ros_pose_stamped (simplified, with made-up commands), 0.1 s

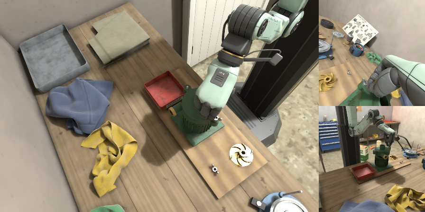R 509 168 194, 8 4 -100, 89 45 9, 0, tips 20 46 148, 23 64 151, 8 52 84, -13 49 74. Camera 740 350 756, -16 -45 -88, -87 48 -8
pose: {position: {x: 0.5094, y: 0.1679, z: 0.1939}, orientation: {x: 0.525, y: 0.850, z: 0.039, w: 0.021}}
gripper: {position: 0.0000}
thumb: {thumb_x: 0.0197, thumb_y: 0.0458, thumb_z: 0.1483}
index: {index_x: 0.0228, index_y: 0.0636, index_z: 0.1506}
middle: {middle_x: 0.0081, middle_y: 0.0524, middle_z: 0.0842}
ring: {ring_x: -0.0132, ring_y: 0.0486, ring_z: 0.0743}

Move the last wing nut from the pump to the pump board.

pose: {position: {x: 0.5084, y: 0.1678, z: 0.2008}, orientation: {x: 0.525, y: 0.850, z: 0.039, w: 0.021}}
thumb: {thumb_x: 0.0206, thumb_y: 0.0541, thumb_z: 0.1459}
index: {index_x: 0.0241, index_y: 0.0514, index_z: 0.1464}
middle: {middle_x: 0.0081, middle_y: 0.0524, middle_z: 0.0802}
ring: {ring_x: -0.0132, ring_y: 0.0486, ring_z: 0.0713}
